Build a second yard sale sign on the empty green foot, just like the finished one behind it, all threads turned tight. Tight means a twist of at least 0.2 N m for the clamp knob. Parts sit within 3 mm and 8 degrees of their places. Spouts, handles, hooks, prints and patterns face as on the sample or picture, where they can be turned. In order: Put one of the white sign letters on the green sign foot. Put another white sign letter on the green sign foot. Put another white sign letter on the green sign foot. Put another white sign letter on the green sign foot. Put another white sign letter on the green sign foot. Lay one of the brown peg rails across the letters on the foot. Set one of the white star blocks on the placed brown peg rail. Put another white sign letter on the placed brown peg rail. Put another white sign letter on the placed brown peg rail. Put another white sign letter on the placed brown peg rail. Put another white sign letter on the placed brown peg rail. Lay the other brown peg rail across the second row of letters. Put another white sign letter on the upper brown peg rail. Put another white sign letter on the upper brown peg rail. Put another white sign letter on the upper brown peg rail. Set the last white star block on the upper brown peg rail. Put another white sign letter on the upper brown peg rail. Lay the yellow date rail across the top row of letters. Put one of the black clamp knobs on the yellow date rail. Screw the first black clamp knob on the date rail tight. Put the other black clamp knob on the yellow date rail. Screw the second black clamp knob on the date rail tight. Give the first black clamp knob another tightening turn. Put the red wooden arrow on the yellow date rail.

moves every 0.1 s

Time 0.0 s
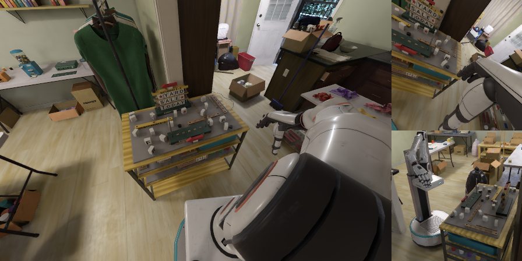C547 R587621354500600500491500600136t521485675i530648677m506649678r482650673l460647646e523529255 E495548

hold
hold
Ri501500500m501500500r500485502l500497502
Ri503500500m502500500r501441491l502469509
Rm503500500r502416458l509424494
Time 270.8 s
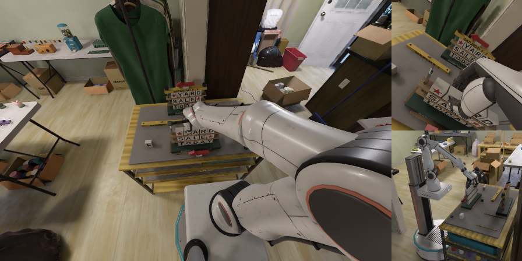C552 R489646369491600501486498599021t521544676i533587677m509586677r486561579l469559572e540527258 E494553

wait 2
Rt500512497i499494498m499494498
R501500500t500499500i500499500m500499500
R501499500i500501500m500501500
Rt500499500i500502500m500502500
R501499499t500499500i500502500m500502500
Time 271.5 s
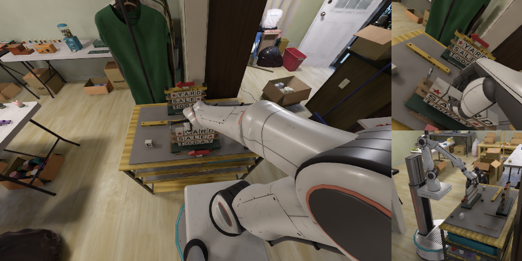C552 R489646369492600501486498599025t521542676i533589678m509588678r486561579l469559572e540527258 E494553

Rt500498500i500503500m500503500
Rt500495500i500505500m500507500r500498505l501498505
Rm500506500l500498504
Rt500498500r500497510l501497508
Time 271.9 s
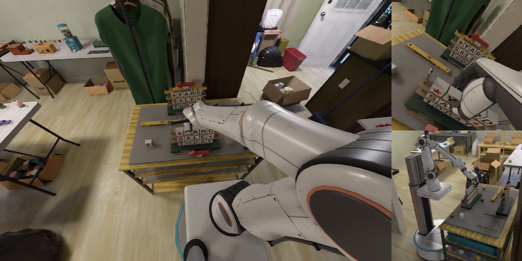C552 R489646369492600501487498599035t521538676i533594678m509594678r486559583l469557575e540527258 E494553

R500498500t500498500i500503500m500503500l500499505
R500490500t500493500i500508500m500507500r500500505
R498481500t500493501r500500503l501500502
R491469503r500500503l501499503
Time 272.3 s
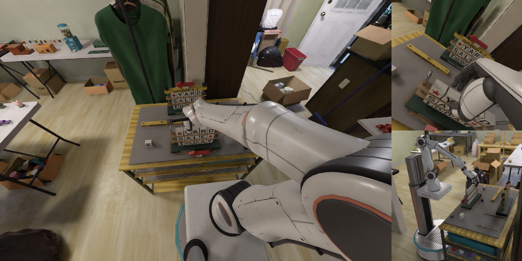C552 R489642369491600501487498599047t521532676i533601678m509601678r486558590l469556581e542527256 E494553

R482464508499501499500l501499503
R471475518499501498500r500500502
R464490528499500498500t501500500r500499502l500500502
R463504535499500498500
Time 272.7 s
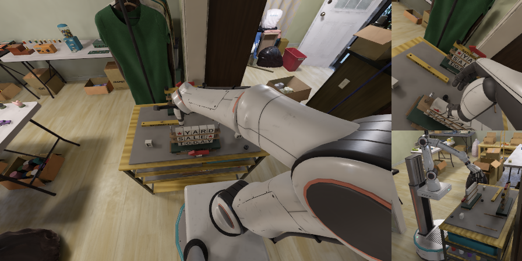C552 R477631376494600500488500599050t521530677i533602678m509602678r486557593l470555584e539527264 E494553

R466512537500501499500
R467517536501501499500
R467520535
R467523533502501500500
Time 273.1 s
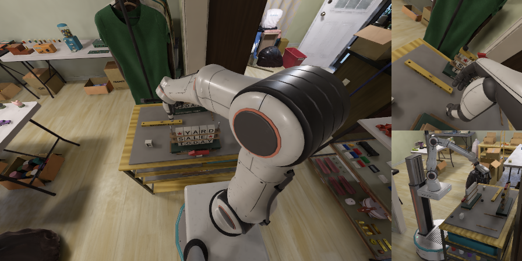C552 R462638392497600499489501599050t521530677i533602678m509602678r486557594l469555585e525528284 E494553

R468525531502501499500
R468527529502501499500
R469529528
R469531527502501500500
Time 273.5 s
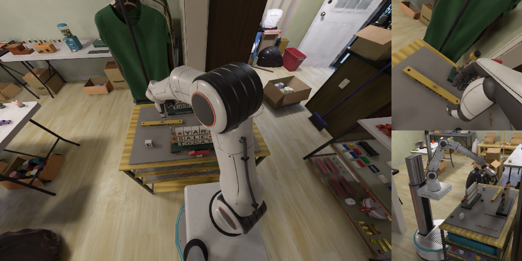C552 R448650405499600499490501600050t521530677i533602678m509602678r486557594l469555585e511536301 E494553

R471533525
R475534522502501500500
R480535518
R487530511
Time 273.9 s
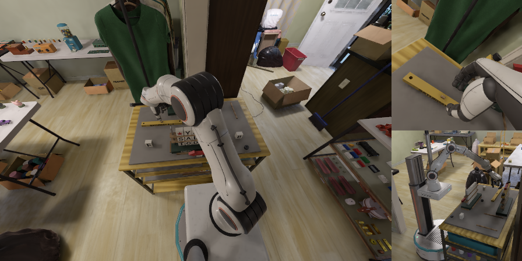C552 R436665415501600500492500600050t521530677i533602678m509602678r486557594l469555585e500548314 E494553

R495522505502500501500
R499510502
hold
hold
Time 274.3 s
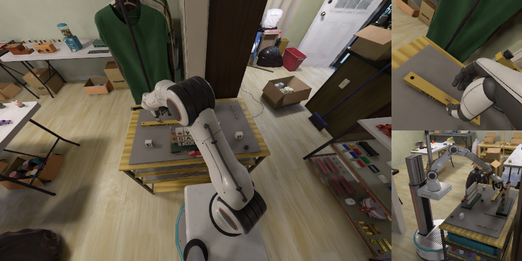C552 R434671417500600501492499600051t521530677i533602678m509602678r486557594l469555585e497551316 E494553

hold
hold
R502506499
R503515499500501500500
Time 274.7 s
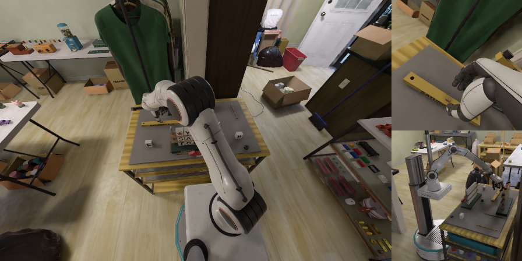C552 R434672417500600501492499600051t521530677i533602678m509602678r486557594l469555585e497552317 E494553

R503524498499501500500
R502528499
R502524499
R502518499
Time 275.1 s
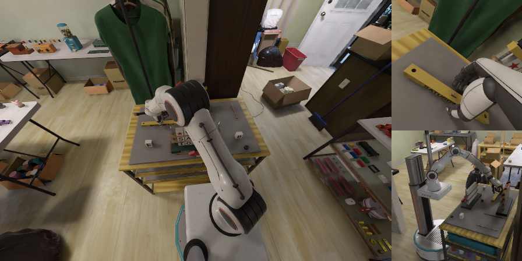C552 R435682417500600500492500600051t521530677i533602678m509602678r486557594l469555585e494557320 E494553

R501508499
hold
hold
hold
hold
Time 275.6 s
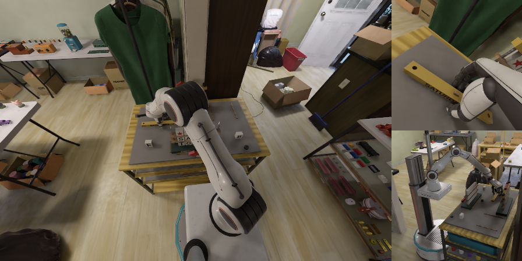C552 R435686417500600501492499600051t521530677i533602678m509602678r486557594l469555585e494558321 E494553

hold
R501498499
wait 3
Rt500506500i500496500m500495500
Rt500512500i500490500m500489500
Rt500512500i500489500m500488500
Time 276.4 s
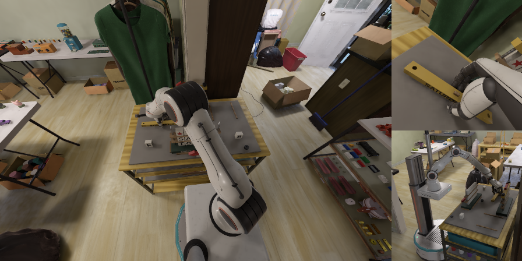C552 R435686417500600501492499600036t521538677i533596678m509595678r486557594l469555585e494558321 E494553

Rt500512500i500489500m500488500
Rt500506500i500493501m500499500
Rt501512496i499497498m499495497r500501498l501501498
Rt502526490i498491496m499489494r500500496l501501496
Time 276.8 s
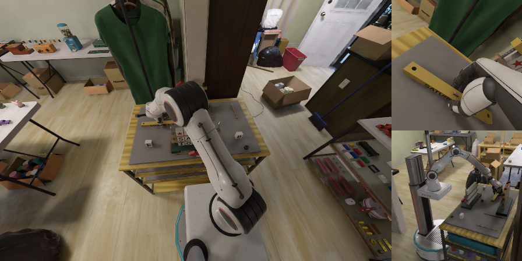C552 R435686417500600501492499600028t521542677i533592678m509592678r486557593l470556584e494557321 E494553

Rt504536485i498485493m499483492r500500496
R501498499t503534487i498484495r500500496l501501496
Rt503534488i498482495m499482493r500500496l501501496
Rr500500496
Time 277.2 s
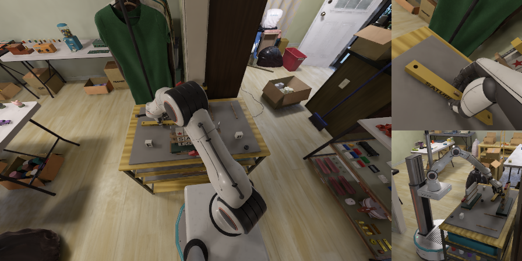C552 R435686416500600501492499600026t522544676i533592678m509591677r486557588l470557579e494557321 E494553

Rr500501496l500501497
Rr499501496l500501497
R501494499
R502485498r499501496l500501497
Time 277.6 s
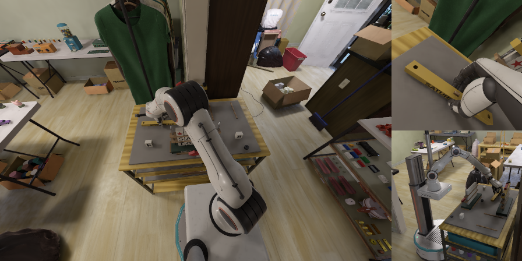C552 R435684416500600501492499600026t522543676i533591678m508591677r486558583l470558575e494557321 E494553

R505474496
R511464492
R517457488r500502498l500501498
R521456484
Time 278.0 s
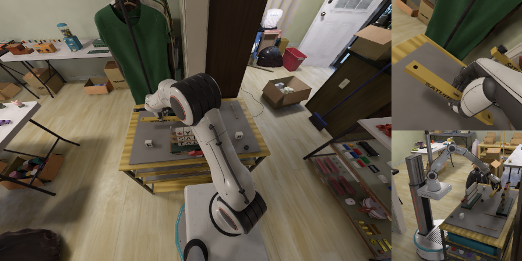C552 R440668412500600501492499600026t522543676i533591678m508591677r486559580l469559573e500548314 E494553

R525458482500499500500
R528461480
R530462478
R531463477499499500500r500501499
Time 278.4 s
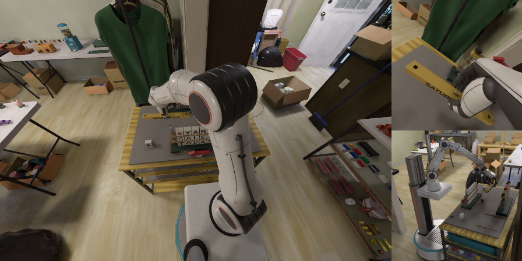C552 R452651404499600502491498600026t522543676i533591678m508591677r486560580l469560572e512536301 E494553

R532465476
R533468476
R535469475499499499500
R535470474
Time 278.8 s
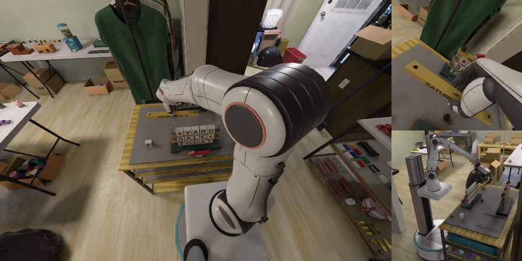C552 R466638393499600503490497599026t522543676i533591678m508591677r486561579l469560572e525529285 E494553

R536472474
R537473473499499500500
R539476472
R540479472499499499500
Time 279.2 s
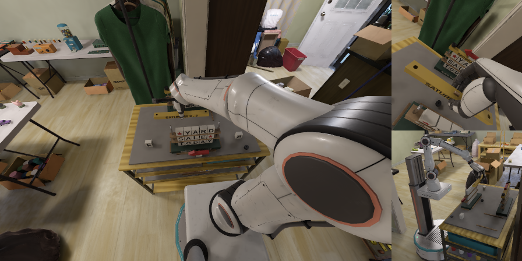C552 R482627382498600503488497599026t522543676i533591678m508591677r486561579l469560572e537526266 E494553

R539483473499499499500
R539488473499499499500
R533496477499499499500
R522505486t502534488
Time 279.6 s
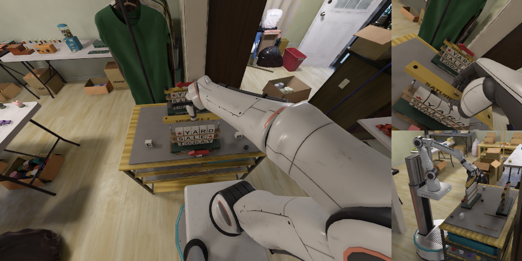C552 R496623372498600503487497599026t522543676i533591678m508591677r486561579l469560572e544529248 E494553

R512508493
R505505497
R502501499500500499500
hold
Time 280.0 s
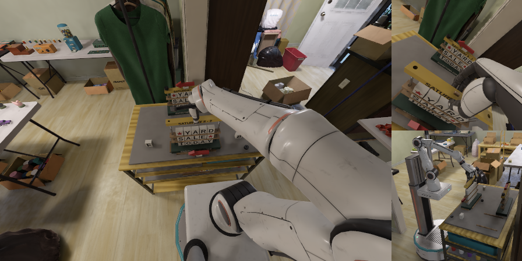C552 R499626370499600503487497599026t521543676i533591678m508591678r486561579l469560572e545530246 E494553

hold
R501502500
R502505499499501499500
R502507498
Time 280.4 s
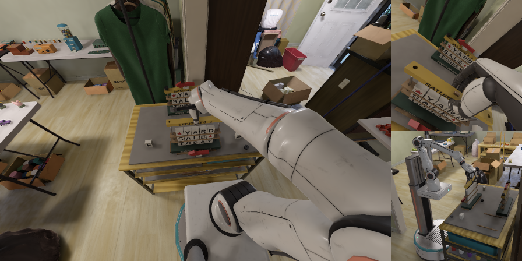C552 R499627370500600502487498599026t521543676i533591678m508591678r486561579l469560572e544530246 E494553

R502506498500501500500
R502503499
R501500500
hold
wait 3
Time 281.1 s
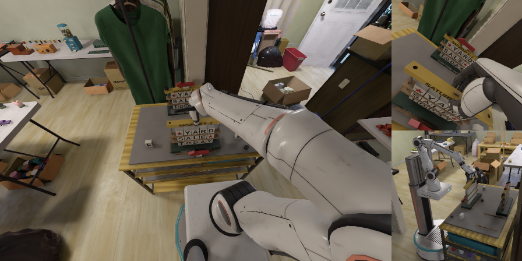C552 R500629370500600502488498599026t521543676i533591678m508591678r486561579l469560572e544530247 E494553

R500500501
hold
hold
hold
R501501499
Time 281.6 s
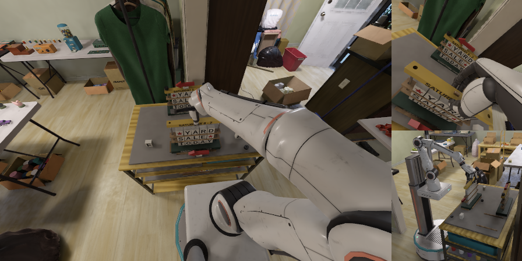C552 R499629370500600502488498599026t521543676i533591678m508591678r486561579l469560572e544529247 E494553

R501503499
R501505499
R501506500
R500507500
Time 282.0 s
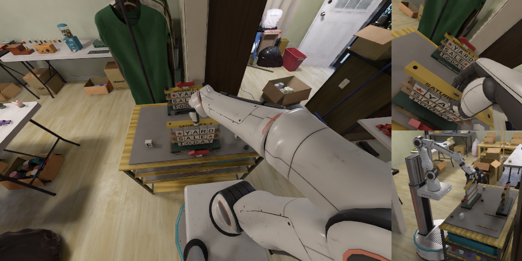C552 R500631370500600502488498599026t521543676i533591678m508591678r486561579l469560572e544529248 E494553

R500507500
R501505499
hold
hold
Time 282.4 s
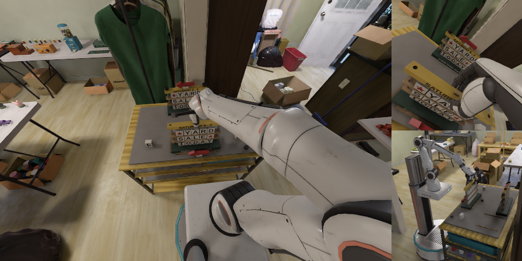C552 R500633370500600502488498599026t521543676i533591678m508591678r486561579l469560572e544529248 E494553

hold
R500499501
R500500501
R500501500
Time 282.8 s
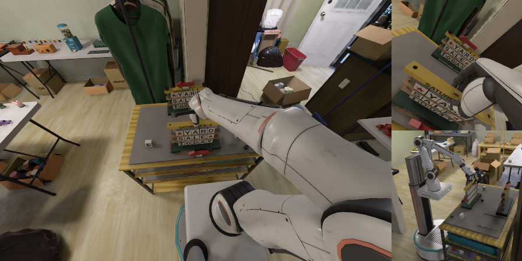C552 R499633370500600502488498599026t521543676i533591678m508591678r486561579l469560572e544529249 E494553

R501502500
R501502500
R501503500t502533488i497482494m500483493
R501503499
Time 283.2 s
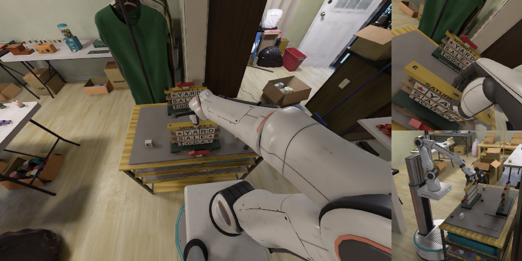C552 R499635370500600502488498599026t521543676i533591678m509591678r486561579l469560572e543529249 E494553

R501503499
hold
R500501500
R500500500
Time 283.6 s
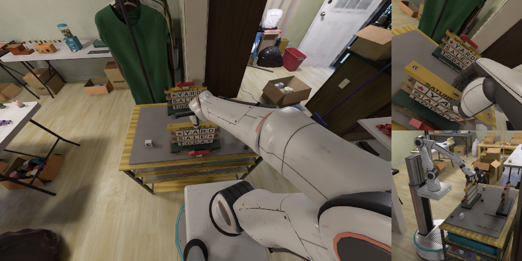C552 R499636370500600502488498599026t521543676i533591678m509591677r486561579l469560572e543529250 E494553

hold
hold
R501503500
R501506500
R500508499501501500500
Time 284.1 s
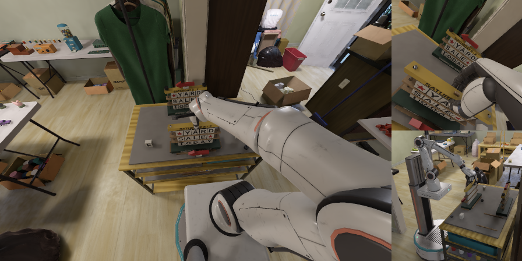C552 R499637370500600502488498599026t521543676i533591678m509591677r486561579l469560572e543528251 E494553

R500507499
hold
R501500500
hold
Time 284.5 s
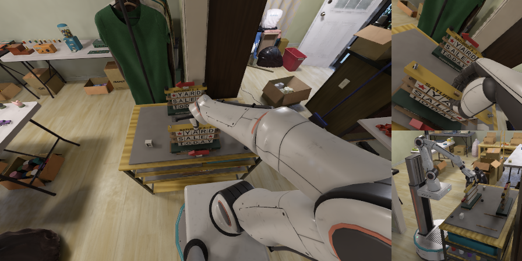C552 R499639370500600503489497599026t521543676i533591678m509591678r486561579l469560572e543528251 E494553

hold
Rt501525492i499486496m499487495
R501499500t500509498i500495499m500495499
R501498500t500499500i500501500m500501500
Rt500499500i499501500m500501500
Rt500499500i499502500m500502500
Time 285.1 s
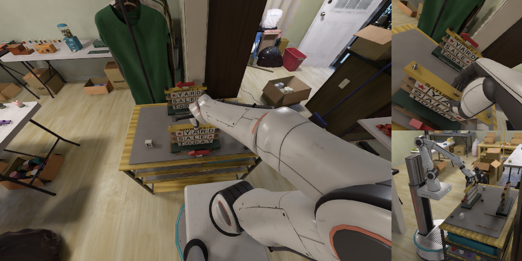C552 R500639370500600503489497599031t521541676i533593678m509593678r486561579l469560572e543528251 E494553

R500499500t500499500i500502500m500502500
Rt500494500i500506500m500506500r500499502l500499502
Rt500493500i501506500r500496504
Rt500495500i501503500m500503500r500497509l501497507
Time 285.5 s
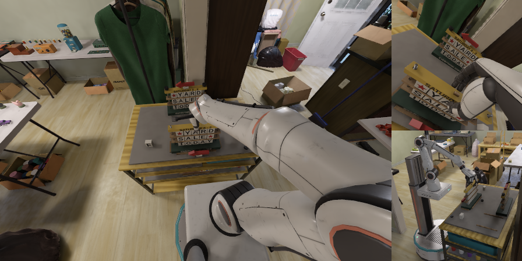C552 R499638370500600503489497599040t521536676i533598678m509598678r486559581l468559573e543528251 E494553

R501498500i501501500m500501500r500499506l502496506
R502491500t500497500i500502500m500503500r500500504l501498508
R505482501500499500500r500500503l501499505
R514473502499497500500l500501504
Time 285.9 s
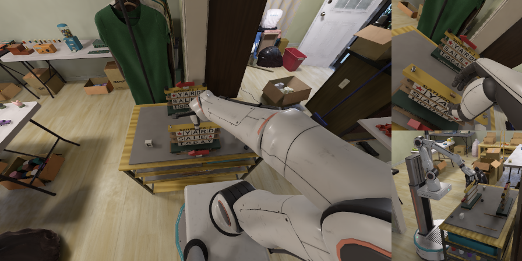C552 R500635370500600503488497599047t521532676i533600678m509601678r486557588l470556582e543529249 E494553

R524468503499496499500r500500503l500500503
R532472503499494499500r500500503
R537479503498493499500r500500503
R539486502498492498500r500500503
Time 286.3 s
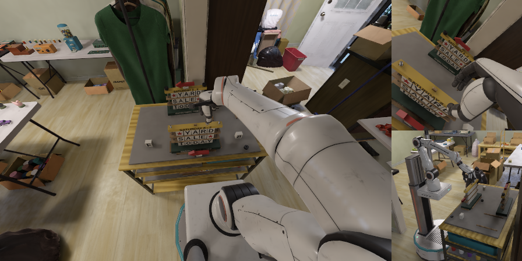C552 R515622371501600501478499598048t521532676i533601678m509602678r486557592l469556585e540531241 E494553

R540492500499491498500l501500500
R540496497499490498500
R541501495499490499500
R542505494500489499500
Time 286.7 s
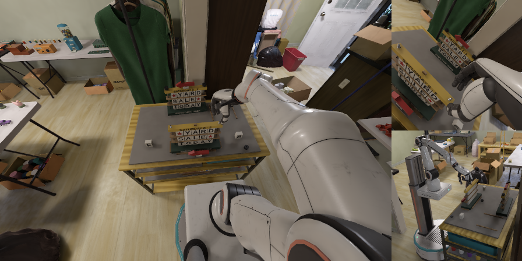C552 R532621370502600501464500593048t521532676i533601678m509602678r486557594l470556585e532531242 E494553

R543511494500488499500
R544516493499487499500
R545522493499486499500
R543526494499486499500
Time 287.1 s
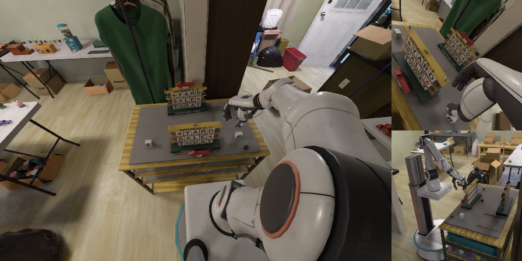C552 R551628367501600502446499584048t521531676i533601678m509602678r486557594l470556585e528528254 E494553

R542530494499487500500
R540534495499487500500
R538536495499488499500
R536537496499488499500
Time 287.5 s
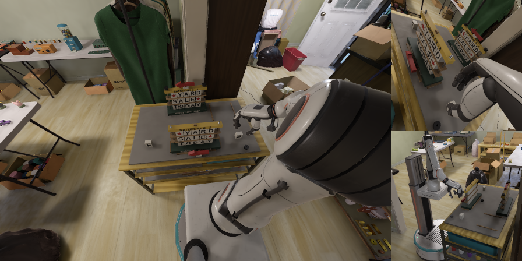C552 R568643365500600502431499572048t521531676i533601678m509602678r486557594l470556585e538526272 E494553

R534538496499489500500
R532540496499490500500
R527541497499491499500
R521541497499493499500
